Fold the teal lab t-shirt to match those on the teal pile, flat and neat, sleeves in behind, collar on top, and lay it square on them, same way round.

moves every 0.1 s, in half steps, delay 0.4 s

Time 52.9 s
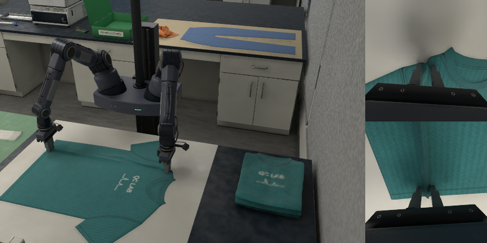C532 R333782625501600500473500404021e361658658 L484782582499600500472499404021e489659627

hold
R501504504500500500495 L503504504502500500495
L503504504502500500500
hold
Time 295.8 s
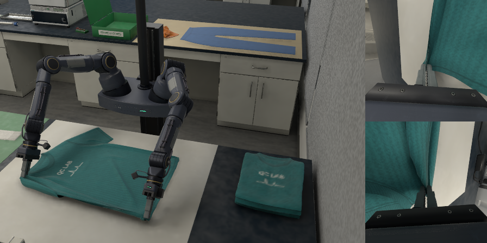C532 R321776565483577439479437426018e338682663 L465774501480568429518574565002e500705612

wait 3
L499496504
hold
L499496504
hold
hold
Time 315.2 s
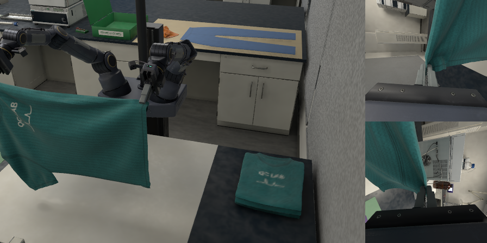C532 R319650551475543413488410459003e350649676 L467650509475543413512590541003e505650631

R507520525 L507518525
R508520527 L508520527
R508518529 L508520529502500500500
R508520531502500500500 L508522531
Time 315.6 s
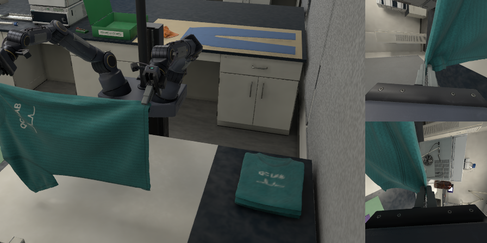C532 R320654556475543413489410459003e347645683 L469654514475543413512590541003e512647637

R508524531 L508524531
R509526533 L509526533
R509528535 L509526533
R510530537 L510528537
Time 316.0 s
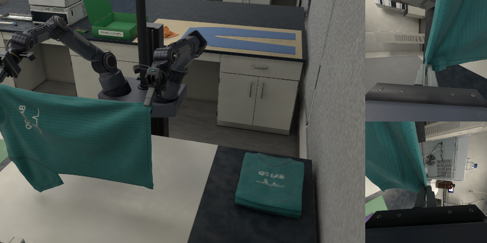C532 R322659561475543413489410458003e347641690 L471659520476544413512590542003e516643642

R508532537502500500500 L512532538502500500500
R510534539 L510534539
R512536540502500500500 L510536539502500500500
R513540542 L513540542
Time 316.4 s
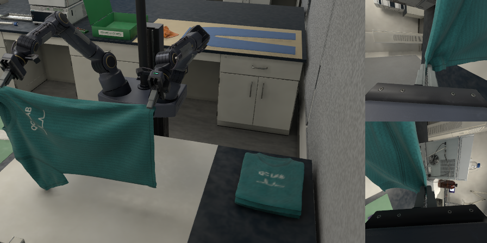C532 R324665568475544413488410458003e348637697 L472665526476544413512590542003e520639649

R511540545502500500500 L513540544502500500500
R512542547 L514542546
R514544546502500500500 L512546547502500500500
R514548548504500499500 L512548549502500500500
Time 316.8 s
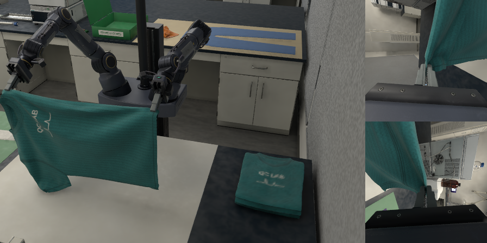C532 R326673576475545414488411457003e350633704 L475673535476545414513589543003e521635656

R514548548 L512546549504500499500
R510538539 L510536539
R508526527e511490504 L508526527
R506520521502500498500e504494501 L504520522
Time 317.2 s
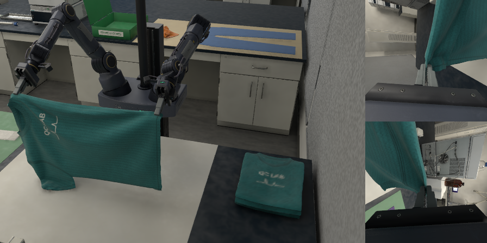C532 R329683586476547415488412455003e355629709 L477683544476546415513589544003e520631663

R504522522e502494502 L504520522
R506520521502500500500e493498506 L506518521500500500500
R505524525 L507526525502500500500
R506528531e469502519 L508530531e537504501
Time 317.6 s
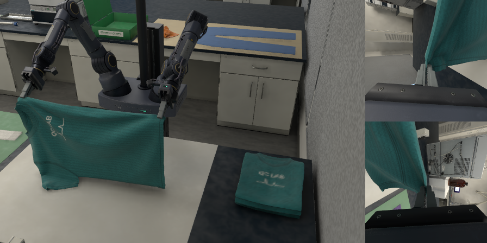C532 R330690592476548415487412454003e359627711 L479690551476548416513588546003e517628667

R511534534500500500500e460498516 L511534534502500500500e552502495
R508534539500502500500e464494515 L516534538500498500500e552500495
R516554550502500500500e469508519 L510556551500498500500e551516500
R515558554504500499500 L515566562502500500500e553524508
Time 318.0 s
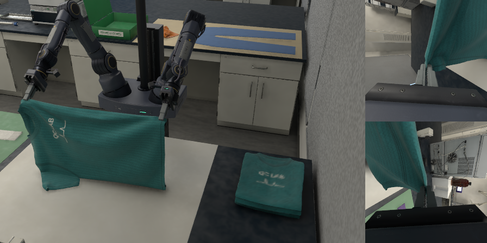C532 R332696597477550416487413452003e357630715 L480696556475550417514587548003e518630670

R514558558504500499500 L517560562502500500500e545522511
R512548549 L514546548504500499500e534518505
R508526527502500500500 L505524525e521512502
Le506502499
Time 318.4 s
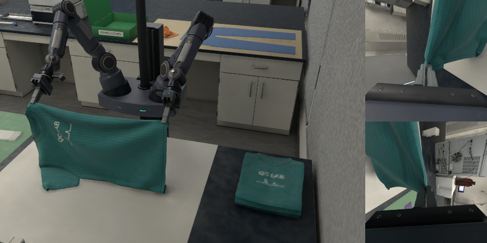C532 R335706607476551418486414451003e351630719 L483706565477551417514586549003e528632670

L500500502
hold
hold
R505522525502500500500e482512512 L507524525502500500500
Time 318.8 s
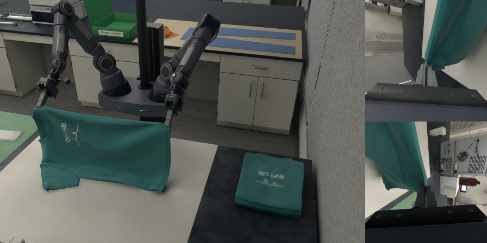C532 R336712613476553418486415449003e349631721 L485712571477553418514585551003e533634671

R512548549506500499500e466524521 L514550548504500499500e544528503
R514560560505500497500e458530525 L516558560506500499500e558540504
R516558558507500496500e460530523 L516556558508500498500e554542505
R516560560510500498500e460534523 L516560558510500498500e552544506
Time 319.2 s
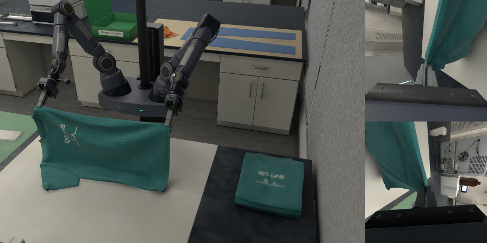C532 R337714614477554419486416448003e347632722 L485714573477554419515584552003e534634671

R516558556510500498500e460538523 L516558556509500496500e550546506
R516558556510500498500e458542523 L516558556509500496500e548546504
R516556556511500496500e456546523 L516556556512500498500e544546505
R513552552511500496500e458548525 L515554554512500498500e538542506
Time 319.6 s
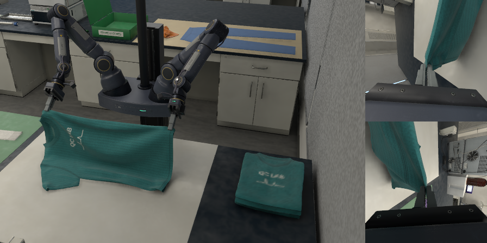C532 R340727627478559422484419444003e339639727 L489727585478558422516581556003e546643673

R513554552512500498500e459556527 L513554552512500498500e530536506
R514552550512500498500e459562529 L512552551511500496500e526536507
R512550549512500498500e465560528 L514548548511500496500e530542508
R512548547510500498500e474548522 L512546547512500498500e528540508
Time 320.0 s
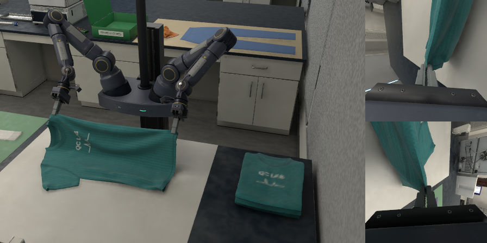C532 R343739638479565427482424438003e329648733 L492740597479565427518576562003e556654674

R513546544510500498500e480538514 L511546545510500498500
R513542542511500496500e483538516 L513544542510500498500e518536511
R510542541511502496500e482544520 L512542540512500498500e522538510
R510540539510500498500e485538515 L510538539511500496500e518534507
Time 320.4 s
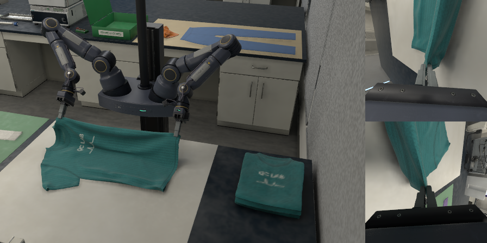C532 R346749647481570432481429432003e323659737 L495749606481570431519571568003e561660675

R510538537510500498500e490532510 L510538537511500496500
R509536535512500498500e491534514 L509536535512500498500
R508534531510500498500e490540520 L509534533510500498500e512530510
R508532531510500498500e493536518 L508532531508500498500e517542515
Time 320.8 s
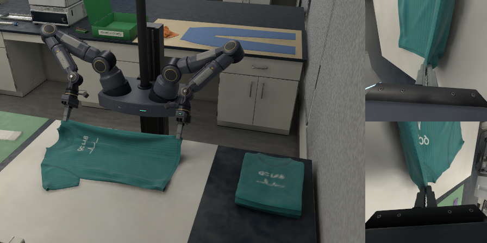C532 R349760657482576438479435427003e318670742 L497760615482576438521565573003e567671678

R508528529510500498500e494524511 L508530529508500498500e515534511
R508528527507502496500e495520507 L508528527509500496500e509524506
R505528525508502498500e498520509 L507526525507500496500e506520501
R507524523508500498500e497530517 L507524523506500499500e505518505
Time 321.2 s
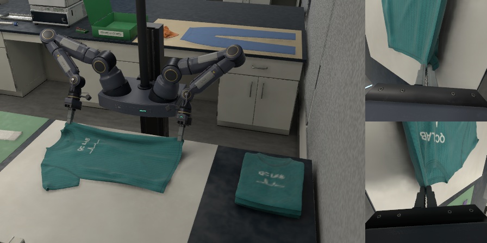C532 R350767664484581443479441422003e316678746 L499767622483581443522559577003e570678680

R507522523506500499500e499536525 L507524523506500499500e509526514
R507524523506500499500e500532520 L507522523508500498500e510536520
R506522521506500499500 L504522522508500498500e509530516
R506520519506500499500 L506522519506500499500e504522509
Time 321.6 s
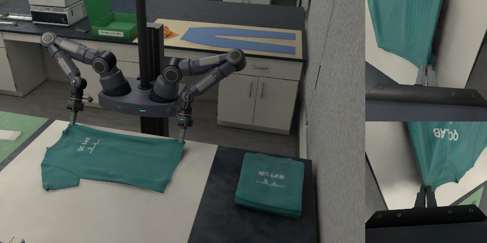C532 R352773669485584448477446419003e315684749 L501773627485584447523555580003e571683682

R506520517e502526518 L506520517504500499500e503514505
R502514512504500499500e501520516 L502512512
R501504506e500506508
Re498496500
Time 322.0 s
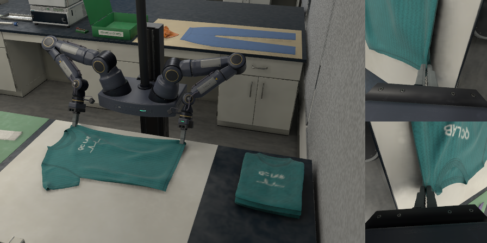C532 R353778673486586451477449417003e315690752 L502778632486586451524551583003e573689686

hold
hold
hold
R500500500
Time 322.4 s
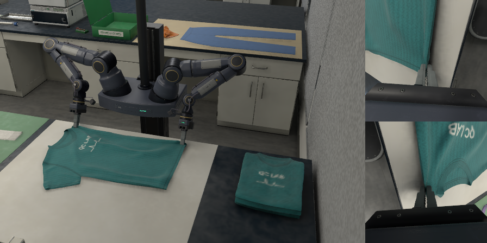C532 R354780675486587453477451416003e316692754 L502780633486587452524550583003e574690686

R498502498 L502500500
hold
L500500500
hold
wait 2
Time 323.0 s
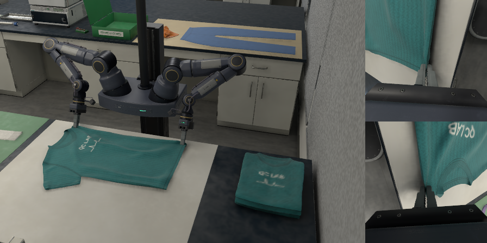C532 R353780675486587453477451416003e315693754 L502780633486587452524550583003e573690686

hold
hold
hold
R500498502500500500519 L500498502502500500519
R500494502 L500494502
R500496502 L500494502500500500500
L500498502
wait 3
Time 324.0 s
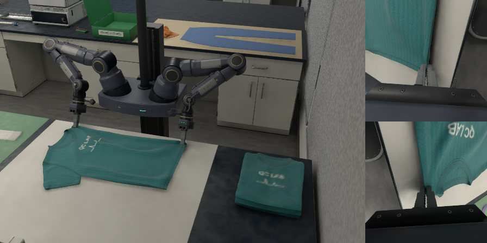C532 R353779675486587452477450416003e316692754 L502779633486587453524549584005e573689686

hold
hold
R504486509 L502486510
R506472519e514470530 L506472519
R505466524e523470540 L507466523
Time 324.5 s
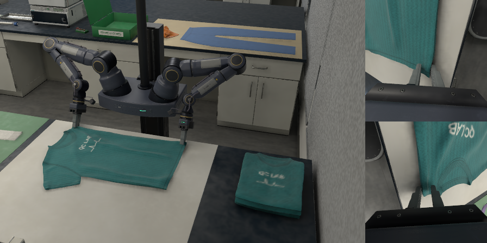C532 R353779675486587453477451416022e316692754 L502779633486587452524550584022e573689686

R504464518 L504464520
R499468506 L502464508
R498480500500500498500 L500466500
L500478498
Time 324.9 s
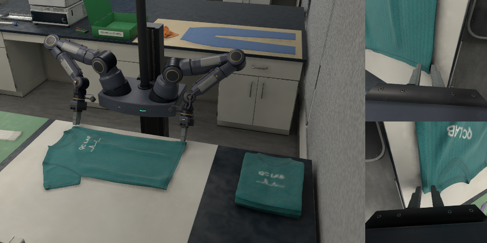C532 R354775678486587453477451416022e318687759 L503775636486587453524550584022e572682690

hold
L500498500
hold
R500498498500500500520 L500498498502500500520
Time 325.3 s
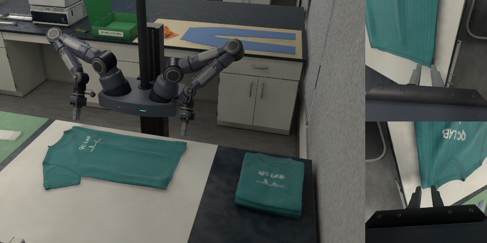C532 R354770679487587453476451416022e321680760 L504768637486587452524549584022e569672691

R498492488502500500500 L498494488
R496484478504500499516 L496490478504500497516
R494482473506498499500 L494486473505500497500
R492480469508498498500 L491484467508500498512
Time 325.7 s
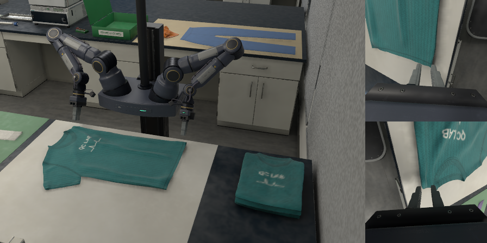C532 R354770679487587453476451416022e321679760 L503768637486587453524549584022e568670691

R491478465508500498492 L488484464508500498500
R492476459510500498493 L490482459510500498497
R488478453512500498500 L488482453509498496500
R487480448511500496500 L485484448511500496500
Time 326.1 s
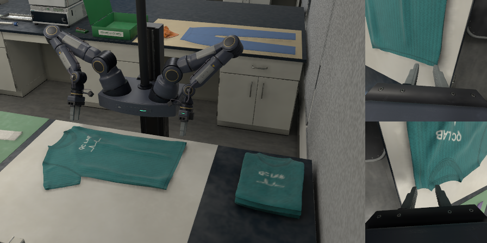C532 R353767673488589456476455414038e320670749 L502765632488589456524545586034e563662682

R484484442513500495500e504478438 L484490442514500497500e464484444
R483490436516500497503e493500436 L482492434516500497504e476504442
R481496428518500496500e485518428 L481498428519500494500e484524432
R480500424521500494510e482532424 L478500425521500494510e485538426
